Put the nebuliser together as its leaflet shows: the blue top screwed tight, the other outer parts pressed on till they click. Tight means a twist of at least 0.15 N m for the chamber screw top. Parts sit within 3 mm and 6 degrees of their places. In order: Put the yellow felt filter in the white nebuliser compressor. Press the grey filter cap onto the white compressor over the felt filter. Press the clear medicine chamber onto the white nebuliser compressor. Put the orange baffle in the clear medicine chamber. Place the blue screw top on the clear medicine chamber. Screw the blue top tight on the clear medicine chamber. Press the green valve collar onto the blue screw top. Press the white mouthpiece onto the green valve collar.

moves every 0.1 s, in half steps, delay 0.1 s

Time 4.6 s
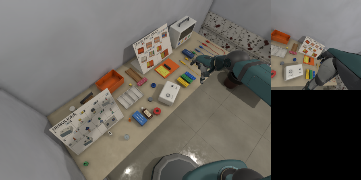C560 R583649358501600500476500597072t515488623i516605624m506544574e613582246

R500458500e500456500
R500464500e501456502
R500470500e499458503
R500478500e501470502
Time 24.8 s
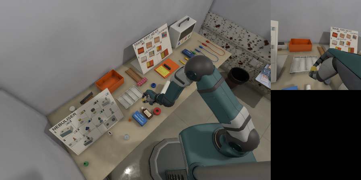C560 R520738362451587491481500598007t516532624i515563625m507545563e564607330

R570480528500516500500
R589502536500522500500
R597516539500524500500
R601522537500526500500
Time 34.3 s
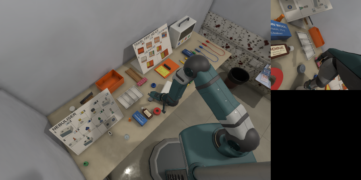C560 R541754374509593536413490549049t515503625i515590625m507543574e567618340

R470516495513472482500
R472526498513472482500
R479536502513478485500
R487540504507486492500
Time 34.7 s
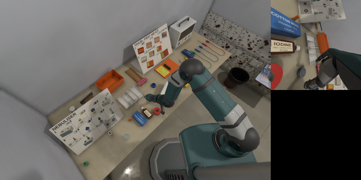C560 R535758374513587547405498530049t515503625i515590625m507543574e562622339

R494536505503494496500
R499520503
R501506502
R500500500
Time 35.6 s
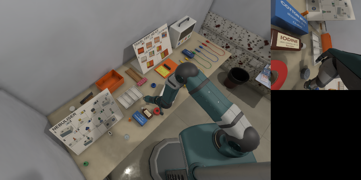C560 R535766376514586550403500526048t515503625i515589625m507543574e560630341

R505536520500504500500t500504500i500495500
R506530517i500495500
R504524513500502500500t500503500i500496500
Rt500503500
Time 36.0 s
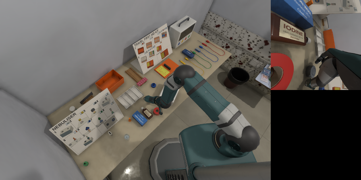C560 R536773380515586549404500529039t515508625i515582625m507543575e561638344

Rt500503500
Rt500503500
Rt500501500i500497500
Rt500501500i500498500
Rt500504500i500495500
Ri500495500
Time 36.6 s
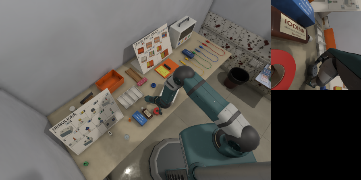C560 R536775381515586549404500529034t515512625i515578625m507543575e561640344

Rt500504500i500495500
Rt500504500i500495500
Rt500504500i500495500
Rt500505500i500495500
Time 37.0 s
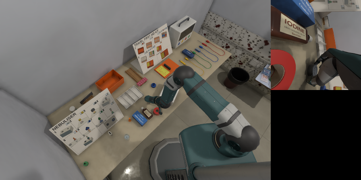C560 R536775381515586549404500529027t515516625i515573625m507543575e561640344

Rt500505500i500495500
Rt500505500i500495500
Rt500503499i500497499
Rt501510498i501490497m500500498
Rt501517496i502484495m500500497
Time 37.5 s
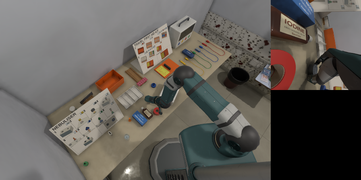C560 R536775381515586549404500529021t515520625i515569626m507543575e561640344

R500492500t502519496i503482495
R500468500m500500497
R498440496t501518496m500500497
R497414490500498500500m500500497
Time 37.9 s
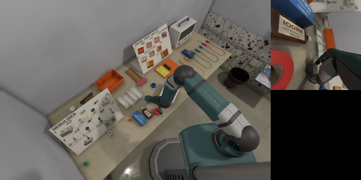C560 R536772381515586549404500529019t515522624i516567625m507543572e561637344

R505402488m500500497
R533404490499504498500
R564420497497512499500t502518496m500500497
R589444505498518501500
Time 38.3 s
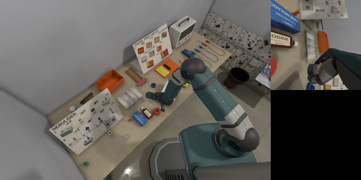C560 R538753378515586549404500529019t515522624i516567625m507543568e565619339

R604462511500522500500m500500497
R609472513500524500500
R602482512502522499500
R579504510502516499500m500501498
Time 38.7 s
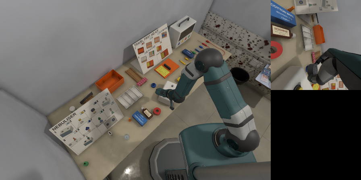C560 R557744379522586546410500543019t515522624i516567625m507543565e577608341

R553522507499512498500
R527528504
R511522504
R504512500
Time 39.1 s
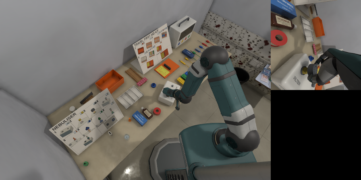C560 R569746380526586544414501551019t515522624i516567625m507544563e582611345

hold
hold
R501502502
R503502501503500501500
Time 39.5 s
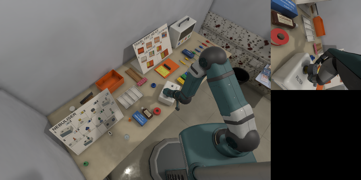C560 R569748381526586544414501551019t515522624i516567625m507544563e582612346

R504504500
R504504500503500501500
R501506502503500501500
R501508502t503518496m500501500
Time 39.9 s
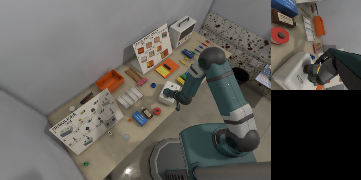C560 R570749381526585545414499551019t515522624i516567625m507544563e582614347

R500510500
R500512500
R500512500
R500512500
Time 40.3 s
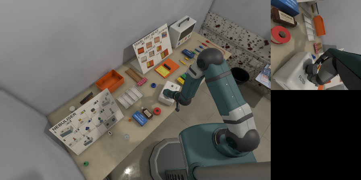C560 R570751381526585546414499551019t516522624i516567625m507545563e581616348

R500512500
R502512499
R500512500
R500512500
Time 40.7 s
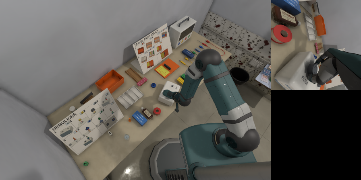C560 R570753381526585546414499551019t516522624i516567625m507545563e581619349

R500514500
R500514500
R501500502
hold
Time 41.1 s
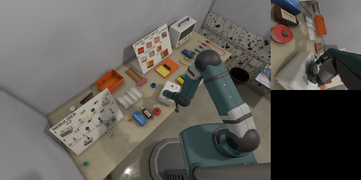C560 R570754381526585546414499551019t514523624i516567625m507545563e581620350

Rt501517496i502482495
hold
R500502500
hold
hold
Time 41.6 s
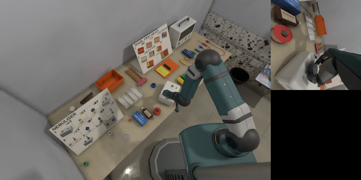C560 R570754381526585546414499551019t515523624i515567625m507545563e581619349

R500498500
hold
R501500502
R501502502
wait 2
Rt500511498i501489497
Rt500502500i500498500
Rt500498500i500502500
Rt500496500i500504500
Rt500493500i500509500m500499502
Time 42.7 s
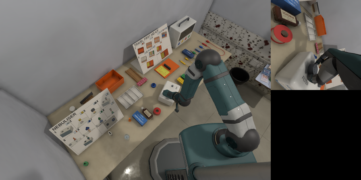C560 R570754381526585546414499551021t515521624i515569625m507545563e581619349

R500500500t500488500i500514500m500499505
Rt500492500i500510500m500498507
Rt500496500m500499507
Rm499500506
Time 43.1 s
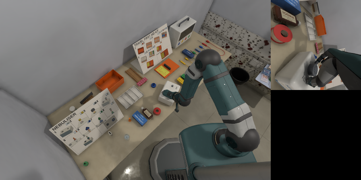C560 R570754381526585546414499551036t515511624i515581625m507544567e581619349

hold
R498492496m500500503
R491476487499500503500
R479462470497500508500t501496500i500504500m500500501
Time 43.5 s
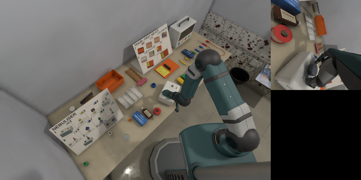C560 R570753381526585546414499551037t515511624i515582625m506544573e581619349

R460462451492502515500
R445472438487504524500t500493500i500508500
R438490435485508528500
R437504436482510531500t500496500
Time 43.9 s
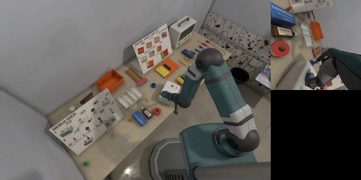C560 R562746372518590541415493553043t515507624i515586625m506543574e576612343

R435510436480510532500
R434510435479510530500
R434508435479510529500
R433504433477508530500
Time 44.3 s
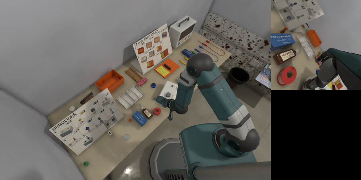C560 R547748356498597526423482562049t515503624i515590625m506544574e564615336

R433504433476508528500
R433506433475508526500
R431508434473508527500
R429510435472508525500
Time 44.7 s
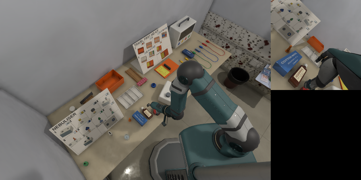C560 R534749344482598512430479569049t515503624i515590625m506544574e556617330

R431512434471508523500
R433512433470508521500
R433510433470508521500
R433508433470508520500
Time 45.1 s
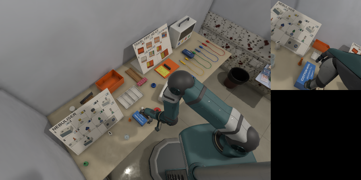C560 R520751330466594494438483577049t515503624i515590625m506544574e547621321

R433508433469508518500
R435512432469508518500
R436524434470506515500
R444534445477504512500
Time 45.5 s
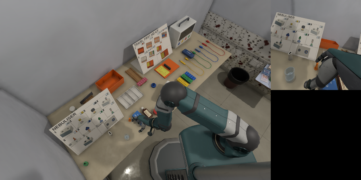C560 R505753316453585476445493583049t515503624i515590625m506544574e540625310

R462538463486502507500
R481530480493500504500
R494516492
hold
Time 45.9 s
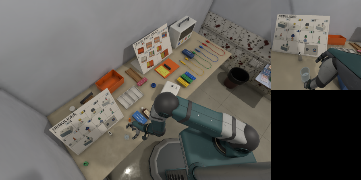C560 R496760307448579467446500584049t515503624i515590625m506544574e535633304

R500500500
hold
R496506497t500501500i500499500
R487520493500496500500t500507500i500493500m500500499
R481532489t500505500i500495500m501500500
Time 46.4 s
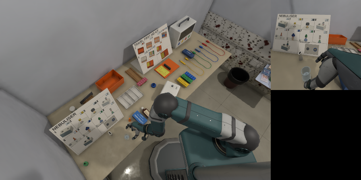C560 R496761307448578466446500584049t515503624i515590625m506544574e535634304

R479538486500496500500t500504500i500495500m500500501
R479534486500496500500t500504500i500495500m500500501
R483528488500496500500i500495500
R487522491500496500500t500504500i500496500
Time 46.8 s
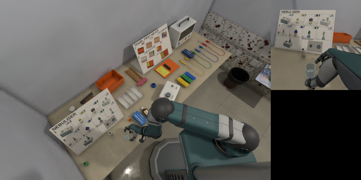C560 R492768304449578465443500582040t515509624i515584625m506544575e532641302

Rt500504500
Rt500502500i500497500m500500499
R500498500500500500500i500499500
Rt500504500i500494500
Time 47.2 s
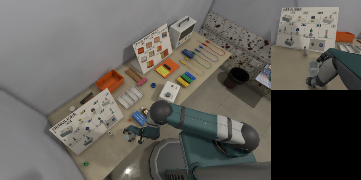C560 R490771303450579464442500582033t515513624i515579625m506544574e532644301

R500500500
Rt500504500i500495500
Rt500504500i500495500
Rt500504500i500495500m500500501
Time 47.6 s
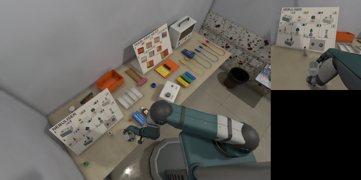C560 R490771303450579464442500582027t515517624i515574625m506543574e532644301

Rt500504500i500495500
Rt500505500i500495500
Rt500505500i500495500
Rt500502500i500498500
Rt500508498i501491497m500500498
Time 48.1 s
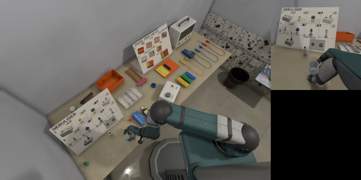C560 R490771303450579464442500582020t515521625i515569626m506543574e532644301

Rt501515496i502485495m500500497
R501492502t501519495i502482494
R505470506500502500500m500500497
R516450519500504500500m500500497
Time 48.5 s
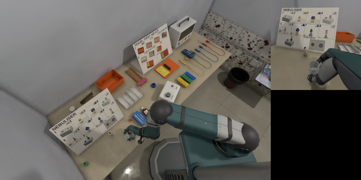C560 R490770303450579464442500582018t515522624i515567625m506543572e532643301

R534440541500512500500m500500497
R549444563500518500500m500500497
R560456575500522500500
R565470581500524500500m500500497
